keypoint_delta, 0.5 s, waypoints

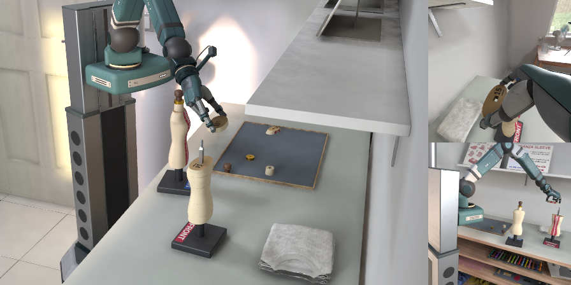R 23 512 1247, 65 73 -19, -29 1 -96, 58, tips 15 -3 125, 15 96 126, 6 45 63. Base. Camera 861, 1 42 91, 100 -3 0

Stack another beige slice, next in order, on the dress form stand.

R474505425497499469497498502t500506501i500494501m500500500 B500500500
